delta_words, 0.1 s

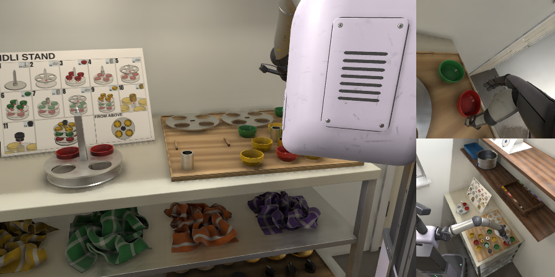R 301 312 1144, 0 100 0, 85 0 53, 69, tips 13 -1 104, 20 80 105, 5 80 105, -8 33 55. Base. Camera 384, 0 35 94, 100 0 0

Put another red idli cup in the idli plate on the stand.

R left 1 down 8 open 1t500500500i500500500m500500500r500500500 B500500500
